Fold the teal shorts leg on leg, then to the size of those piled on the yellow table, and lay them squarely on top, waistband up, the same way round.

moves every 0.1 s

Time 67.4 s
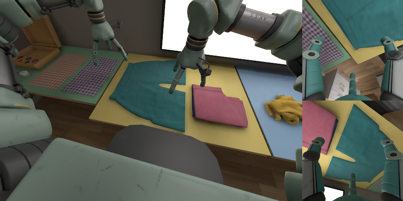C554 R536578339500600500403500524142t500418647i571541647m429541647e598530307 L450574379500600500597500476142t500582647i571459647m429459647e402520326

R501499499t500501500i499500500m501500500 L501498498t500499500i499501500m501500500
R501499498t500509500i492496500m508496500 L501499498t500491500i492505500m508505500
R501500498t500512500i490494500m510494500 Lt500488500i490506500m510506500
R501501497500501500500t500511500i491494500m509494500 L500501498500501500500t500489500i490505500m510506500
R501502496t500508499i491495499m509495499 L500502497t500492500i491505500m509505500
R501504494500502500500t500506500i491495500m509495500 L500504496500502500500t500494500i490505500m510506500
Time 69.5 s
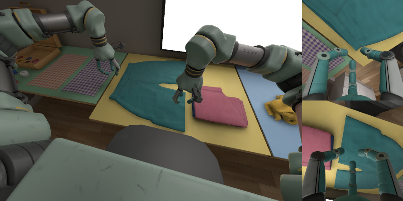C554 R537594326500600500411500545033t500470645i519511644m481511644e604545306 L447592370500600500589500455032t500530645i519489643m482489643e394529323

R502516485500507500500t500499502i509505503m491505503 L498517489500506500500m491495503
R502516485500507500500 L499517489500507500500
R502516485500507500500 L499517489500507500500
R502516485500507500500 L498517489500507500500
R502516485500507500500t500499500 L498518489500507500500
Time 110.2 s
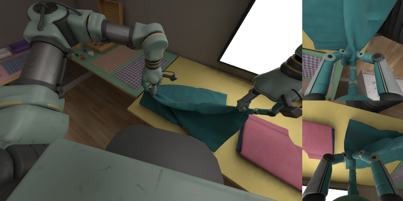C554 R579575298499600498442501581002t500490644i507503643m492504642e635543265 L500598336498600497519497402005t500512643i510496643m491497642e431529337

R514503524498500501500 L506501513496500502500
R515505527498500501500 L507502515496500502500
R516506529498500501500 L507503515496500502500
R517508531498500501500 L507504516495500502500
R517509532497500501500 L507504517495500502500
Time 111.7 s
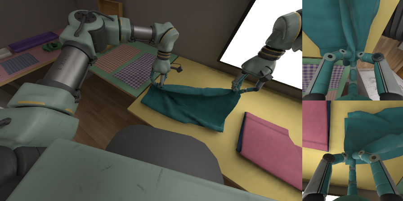C555 R596588332493599486441507580002t500490644i507503643m492504642e628544276 L508605355489597477520480404005t500512643i510496642m491497642e449534340

R512521524497500501500 L506511513496500503500
R512523523497500501500 L506512513495500502500
R511526522498500501500 L506513512495500502500
R511527521498500501500 L506514512495500502500
R510529520498500501500 L505515511496500502500
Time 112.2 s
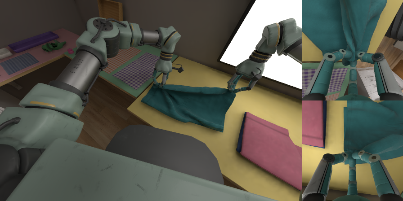C555 R601598341491598482441510580002t500490644i507503642m492504642e623547282 L510610360486594470521474406005t500512643i510496642m491497642e459538340

R510528519498500501500 L505515511496500502500
R509528517498500501500 L504514510496500502500
R508526515498500501500 L503514508496500502500
R506524513 L503513507497500502500
R505522510498500500500 L502511506497500502500
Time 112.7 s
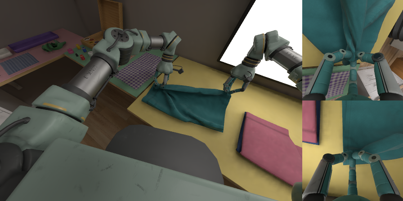C555 R604609347489597479440511580002t500490644i507503642m493504642e617552288 L512616363483592465522469407005t500512643i510496642m491497642e469544338

R504519508499500500500 L502510504
R504516507499500500500 L501508504498500501500
R502513505 L500507502498500501500
R502510504 L500505501
R501507503500500500500 L499503500
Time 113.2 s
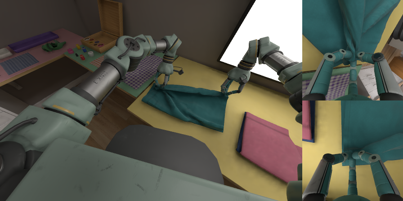C555 R606615350489597477440512579002t500490644i507503642m493504642e613555292 L513620365482591463522467408005t500512643i510496642m491497642e477549336

L499502499
R499501500
hold
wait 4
R498498499
R497498499499500500500
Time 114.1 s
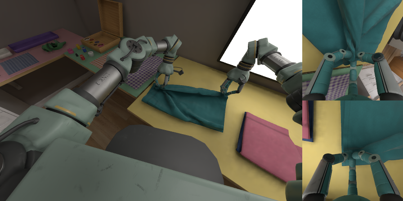C555 R606616351489597477440512579002t500490644i507503642m493504642e612556293 L513620366482591463522467408005t500512643i509496642m491497642e479551335

L497499497499500500500
R497498499
hold
L498498497
hold
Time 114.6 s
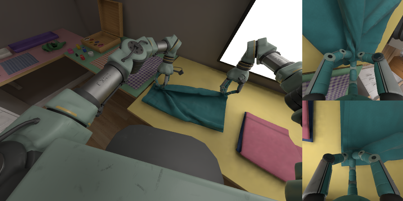C555 R605616351489597476440512579002t500490644i507503642m493504642e612556294 L513620366482591462522466409005t500512643i509496642m491497642e479551335

hold
R499499499 L497499497
R499501499 L497500497
R500504499499500500500 L497502497
R500507500499500501500 L497503496
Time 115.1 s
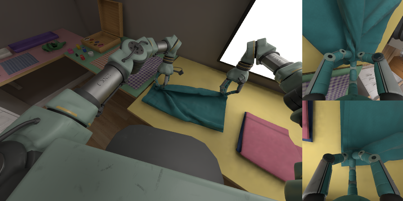C555 R606617351489596476440513579002t500490644i507503642m493504642e611556294 L513621366482591462522466409005t500512643i509496642m491497642e480551335

R501509500498500501500 L497505496
R501511501498500501500 L496506496
R501511501498500501500 L496506496
R500510501498500501500 L496505496
R500508500 L497504496
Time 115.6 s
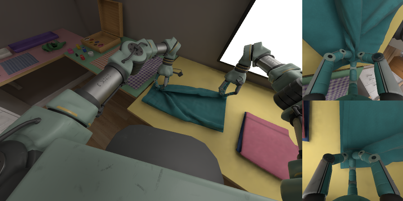C555 R606622352487595473440514579002t500490644i507503642m493504642e607558297 L513623366482591462522466409005t500512643i509496642m491497642e479553335

R500505499499500500500 L497502497
R500502499499500500500 L497501497
hold
hold
R498498498
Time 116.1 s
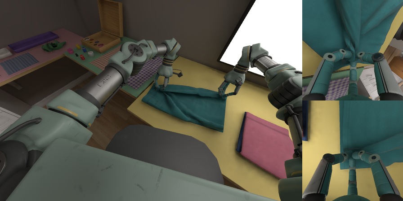C555 R607623352486595472440515579002t500490644i507503642m493504642e605559299 L513624366482591462522466409005t500512643i509496642m491497642e479553335

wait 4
R498498497
hold
hold
hold
Rt500521487i477487481m524486481 Lt500481489m524512482
Rt500512492i485492489m515492489 Lt500489493i484508489m516507489
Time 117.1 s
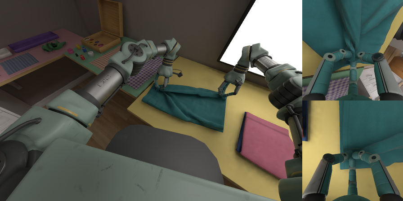C555 R607623352487595472440515579002t500490644i507503643m493504642e605559298 L513624366482591462522466409005t500512643i509496642m491497642e479553335

R499499497t500495500i504503500m497502500 Lt500505500i502497500m498497500
Rt500482502i517511504m483510504 Lt500517503i515490504m484489504
Rt500480503i520513505m480512505 Lt500518503i518488504m482487504
Ri517510504 Lt500515503i516490504m483489504
Rt500494501i508504501m493505501 Lt500505501i507495501m493495502
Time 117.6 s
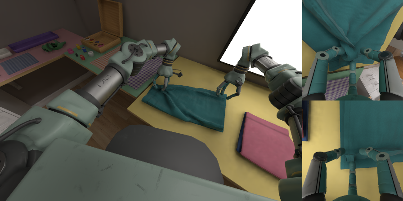C555 R607623352487595472440515579044t500470647i525515647m474515647e605559298 L513624366482591462522466409045t500531646i526485647m474485646e479553335

Rt500499500i502501500m498501500 Li502499500
Lm501500500
hold
hold
Li499500500
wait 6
Li501500500m499500500
R498497498 L498497497501500500500
R498495498501500500500t500498500i501501500m499501500 L498495498502500499500t500501500i502499500
R499492499502499499500 L498492498503500499500
R499488500503499499500t500497500i503502500m497502500 L498488499504500498500t500503500i503498500m497498500
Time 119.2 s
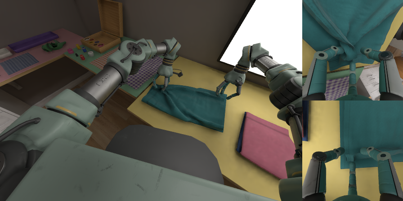C555 R607623352487595472440514579046t500469647i527516647m473515647e606559298 L513623366482591463522467408046t500531647i527484646m473485647e478552335

R500484501504499498500 L498484499506500497500t500503500
R500480501505499498500t500497500i504502500m497502500 L499479500508500496500t500504500i503498500m496498500
R499476501506498498500t500496500i504502500m496502500 L499475500509499495500t500504500i503498500m496498500
R497474501507497497500m497502500 L499471499511500494500t500504500i503498500
R496471501507496497500t500495500i504502500m496503500 L499469498511500494500t500504500i504498500m496498500
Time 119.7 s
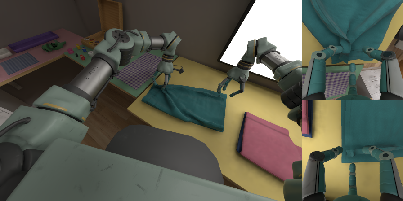C555 R607616354490597479439511578057t500463647i532518647m468518647e610555295 L513616367486595472521475405057t500537647i532482646m468482647e468544338

R495470501508495497500m497502500 L499468496511500494500t500504500m497498500
R494470500508494497500t500495500i504502500m495503500 L500469492511500494500t500505500i504498500m496497500
R492471499509493497500m497502500 L501470489511500494500
R490471499509492496500t500495500i505503500m495503500 L502471486511500494500t500505500i505497500m495497500
R488471499509492496500m497502500 L503471483510500494500t500503500
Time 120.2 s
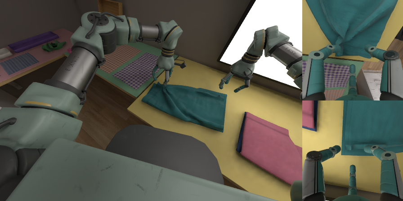C555 R606606354494599488434506575068t500458647i536521647m464521647e616550290 L514606365493599485519487403067t500542647i536479646m464479647e456534339

R488473499508493497500t500496500i504503500m496502500 L503474481509500495500t500504500i505497500m496498500
R488476498507494497500t500497500i503502500m497502500 L502476481508500496500t500503500m497498500
R489480498506495498500t500497500i503502500m497502500 L502481483507500496500t500503500m497499500
R491484498505495498500 L502485486506500497500t500502500i502499500
R492488498t500498500 L501489489m498499500
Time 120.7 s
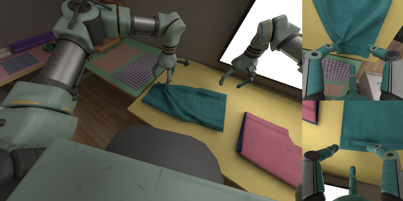C555 R602597355499600498427501568079t500452647i541524647m459524647e619546287 L516597359499600498519498402079t500548647i541476646m459476647e450527338

R494492498502498499500m499500500 L500492492502500499500t500501500
L499495495501500499500
L499497497
hold
hold
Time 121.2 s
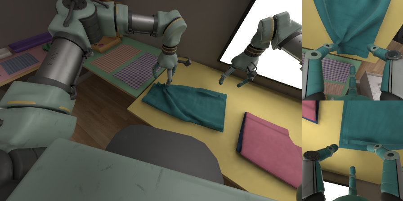C555 R601595355500600500426500567081t500451647i542524647m458524647e619545287 L516595357500600500519500402081t500549647i542476646m458476647e449526338

R499498499
hold
L498499499
L497499499
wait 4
R498498498500498500500t500492500i508504500m492504500 L499499499500499500500t500508500i507496500m493496500
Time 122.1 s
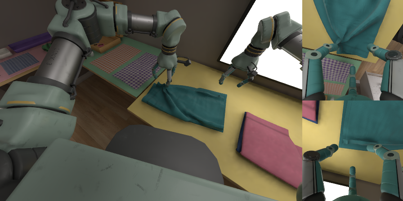C555 R601595355500600500426500567081t500451647i542524647m458524647e619545287 L516595357500600500519500402081t500549647i542476646m458476647e448526338

R498499498500496500500t500484500i515508500m485509500 L499500499500498500500t500514500i512493500m488493500
R497499498500493500500t500475500i521512500m479512500 L499500499500495500500
R496500497500490500500t500477500i522513500m479512500 L499500499500493500500
R495500496500485500500t500486500m485509499 L499500500500490500500
R494500496500481500500t500493500 L499501500500488500500
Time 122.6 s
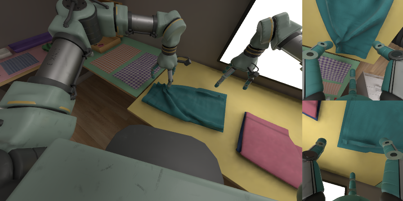C555 R600596354500600500418500558142t500422647i569540647m431540647e619545286 L516596357500600500527500404108t500562647i553469647m446469647e448527338

R493501495501477500500t500495499i502501499 L499502500500486500500
R492501495501475500500t500497500 L499502500501485500500
R492502494500474500500t500499500 L499502500501484500500
R492502495500474500500 L499502499500483500500
R491502495500473500500 L499503499500483500500
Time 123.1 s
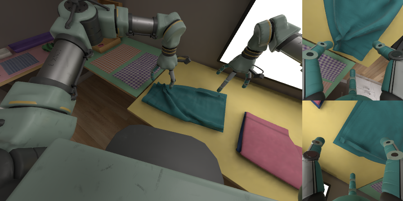C555 R597597352500600500404500528142t500418647i570541646m430540646e620545285 L516597358500600500546500411108t500562647i554469647m446469647e448528339

R491503495500473500500 L499503500500483500500
R491503495500473500500 L500503500500483500500
R492503494500473500500 L500503500500483500500
R492503494500474500500 L500504500500483500500
R492503494500474500500 L499504500500483500500
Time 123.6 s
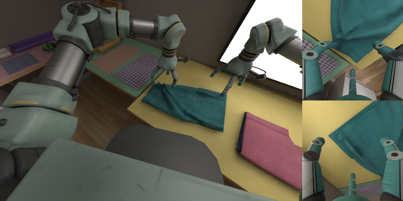C555 R595598351500600500400500493142t500419647i570541646m430540646e621544285 L516599358500600500564500423108t500562647i554469647m446469647e449529339

R492503494500474500500 L499504500500483499500
R492503495500473500500 L499503500500483499500
R491503495500473500500 L499503500500483500500
R491504495500473500500 L499503499500483500500
R492504494500473500500 L499504499501483500500
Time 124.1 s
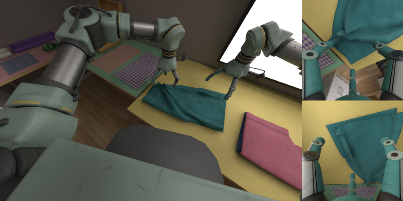C555 R592600349500600500409500459142t500419647i570541646m430540646e621544284 L516600358500600500580500440108t500562647i554469647m446469647e449531339

R492504494500473500500 L499504499501483500500e502511502
R492504494500473500500 L499504500501483500500
R492504495500474500500 L499504500500483500500
R492504495500474501500 L500504501499483500500
R492504495500474502500 L500505500497483501500
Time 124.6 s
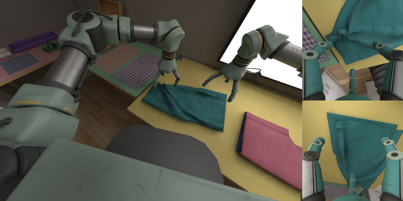C555 R589602347500600500429500430142t500419647i570541646m430540646e621544284 L516602359500600500591500459108t500562647i554469647m446469647e449534340

R492504495499473503500 L500505500497483502500
R492504495499473503500 L500505500496483502500
R492505494499473503500 L499505500496483502500
R491505495499473502500 L499505501496483502500
R492505495499474502500 L499505500496483502500
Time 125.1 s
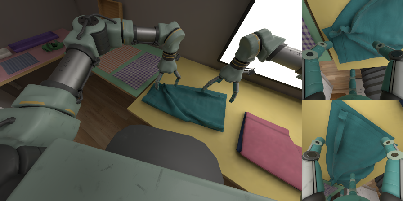C555 R587605345496600498458496409142t500419647i570541646m430540646e622544284 L517605359498600494598501481108t500562647i554469647m446469647e451536340

R491505495498474502500 L499506500496483502500
R492505495499474503500 L500506500496484502500
R492506495499473503500 L500506500496484502500
R492506494499473503500 L500506500496484502500
R492506494499473503500 L499506500496483502500
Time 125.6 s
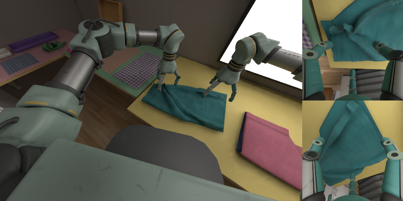C555 R584607344494600494492494400142t500419647i570541646m430540646e621544285 L517607359497599488600504503108t500562647i554469647m446469647e453539340

R492506495498473503500 L499507500497483502500
R492506495498473503500 L499507501497483502500
R492507495499474502500 L499507501497483502500
R492507495499474502500 L499507501496483502500
R491507495499474503500 L499507500496483502500
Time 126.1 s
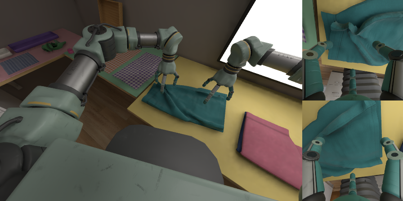C555 R581610342494599490527492404142t500419647i570541646m430540646e620544286 L517610360497598483597507525108t500562647i554469647m446469647e454542340

R491507495499473503500 L499507500496483502500
R492507495499474503500 L499507500496484502500
R493506495499476502500 L499507500496484502500
R493505496499479502500 L499506499497487501500
R494504496499483502500 L499504499498489501500
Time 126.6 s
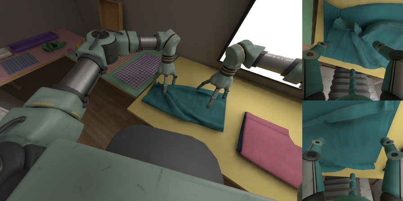C555 R579613340494599487557492418142t500419647i570541646m430540646e618545288 L517613360499597477589511543108t500562647i554469647m446469647e455546341

R495503497499487501500 L499502500499492501500
R497502498499491501500 L499502500499494501500
R498502498 L499502499
R499503499 L499504499
R499506499 L499506499
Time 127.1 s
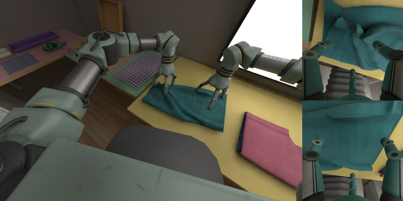C555 R578615340494599485565492424142t500419647i570541646m430540646e617545289 L517615360500597476586512549108t500562647i554469647m446469647e456547341

R499510499 L499510499
R499515499 L499515499
R499519499 L499519499
R499521499 L499522499
R499522499 L499523498
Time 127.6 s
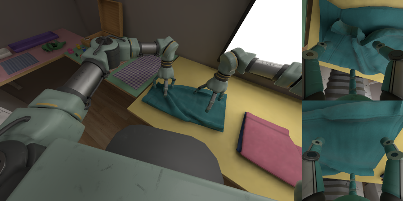C555 R578621340494599485565492424142t500419647i570541646m430540646e617548289 L517622360500597476586513549108t500562647i554469647m446469647e456551341

R499520498 L499521498
R499517498 L499517498
R499512499 L498512499
R499508499 L499508499
R499504499
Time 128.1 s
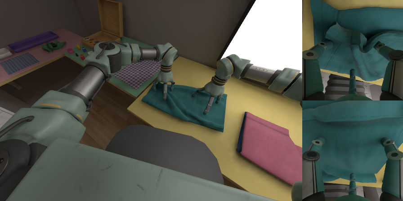C555 R578628340494599485565492424142t500419647i570541646m430540646e617552289 L517628360500597476586512549108t500562647i554469647m446469647e457555340

hold
R499500499
Li501500500
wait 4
R499499500
R500499501
hold
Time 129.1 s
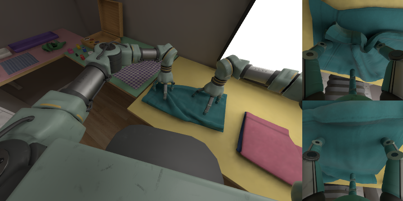C555 R578628340494599485565492424142t500419647i570541646m430540646e616553290 L517628360499597476586513549108t500562647i554469646m446469647e457556340

Li502500500
R499498499
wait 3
R499499499 L498500499
R499500499 L498501499
R499500500
R500500501
R501499503
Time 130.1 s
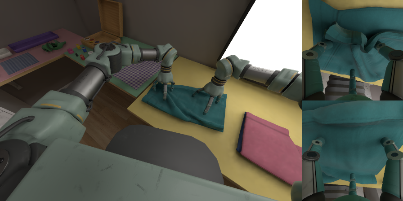C555 R578628340494599485565492424142t500419647i570541646m430540646e616553290 L517628360499597476586513549109t500562647i554469647m446469647e457556340

R503499504
R504499506
R505499508
R506499509 L499500499
R506498510
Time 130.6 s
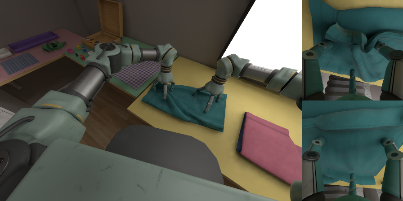C555 R580628343494599485565492424142t500419647i570541646m430540646e615553291 L517628360499597476586513549108t500562647i554469647m446469647e457556340

R507498510
R506498510
R506499510i501500500
R506499510t500501499
R506499509
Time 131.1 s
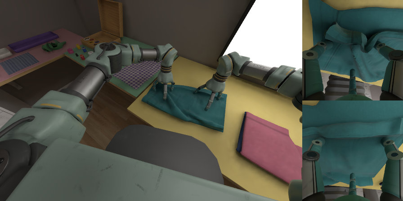C555 R583628347494599485565492424142t500419647i571541646m430540646e613553293 L517628360499597476586513549108t500562647i554469647m446469647e457556340

R505499508
R503499505i500500501
R502499503
Li503501501
Rt500499501i499499500
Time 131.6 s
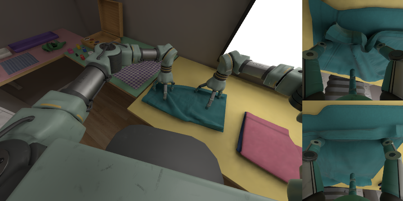C555 R584628350494599485565492424142t500419646i571541647m430540646e612553294 L517628360499597476586513549109t500563647i554469647m446469647e457556340

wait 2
R499499500
Li502500499
hold
R499499500
R500499501
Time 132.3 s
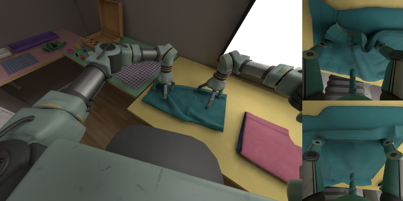C555 R584628350494599485565492424142t500419647i570541647m430540646e612553294 L517628360499597476586513549109t500563647i554469647m446469647e457556340

R501499502
R502499504
R503499506
R504499508t500501500i501499499
R504499509 Li503500500
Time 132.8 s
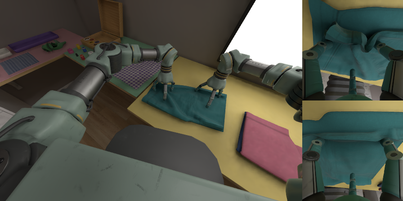C555 R586628352494599485565492424142t500418647i570540647m430540646e610553295 L517628360499597476586513549109t500563647i554469647m446469647e457556340

R505500510 Lt500499500
R505500510
R506499510i501500500
R506499509
R505499509
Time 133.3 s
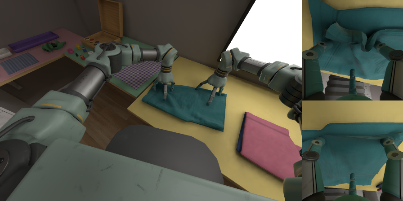C555 R588629356494599485565492424142t500419647i570540646m430540646e607553298 L517628360499597476586513549109t500563647i554469647m446469647e457556340

R505499508
R504499506 Li502500500
R503499504i502501500
R502499503t500499500 Lt500499500
hold
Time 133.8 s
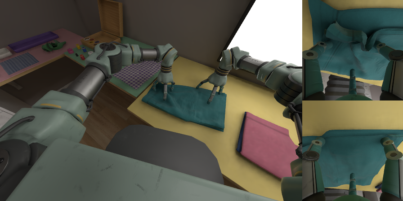C555 R589629359494599485565492424142t500419647i571541647m430540646e605554299 L517628360499597476586513549109t500563647i554469647m446469647e457556340

R500499500
Lt500499500
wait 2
Li503500500
R499500499 L498500500t500501500i504499500m498499500
L498500501500501499500t500502500i505499500
L498500503500502499500t500504500i507498500m496498500
L499499505500503499500t500505500i507498500
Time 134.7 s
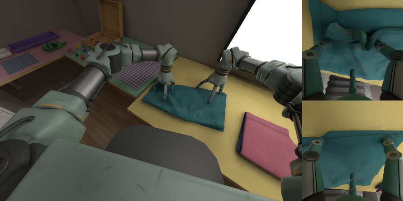C555 R590629359495599485565492424142t500418647i570541647m430540646e604554300 L517628361499597476587512548114t500565647i556467647m443467647e457556340

Rt500501500 L499499506500504500500i508498499m497498500
Ri501500499 L499499507499505500500t500504500i509497499m496498500
L500499508499505500500m497498500
L500498508500506499500t500506500i509496499m495497500
L500498508500505499500m497498500
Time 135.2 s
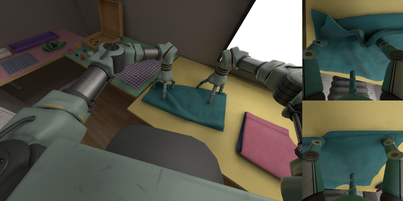C555 R590629359495599485565492424142t500419647i571541646m430540646e604554300 L517628364498597476590513543130t500572647i566462646m438464647e460555340

Ri501499500 L500498508500505499500t500506500i506497499m497498500
L500498508500505500500t500505499i505498499m497498500
L500498508500505500500t500505499
L501498508500504500500t500505499m497498500
L501498508500504500500
